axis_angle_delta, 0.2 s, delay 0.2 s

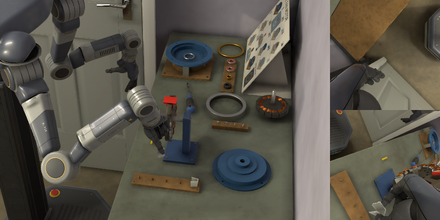R 486 -194 943, 41 -16 -90, -28 92 -29, 6, tips 15 31 125, 16 60 126, 7 44 67, -10 41 60, -21 40 54. L 188 423 743, -71 19 -68, -69 1 73, 96, tips 15 12 123, 21 -106 124, 4 -106 125, -12 -107 122, -28 -104 102. Base. Camera 719 -1451 2082, -14 78 -61, 99 17 0

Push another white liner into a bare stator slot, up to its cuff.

right position: -3.8 2.9 2.9; rotation: -0.68 -0.27 0.69 34.1; gripper: 0.0; thumb: 0.1 0.6 -0.1; index: 0.1 -0.6 -0.2; middle: 0.0 0.0 0.0; ring: 0.0 0.0 0.0; little: 0.0 0.0 0.0
left position: 0.0 0.0 0.0
base: 0.0 0.0 0.0
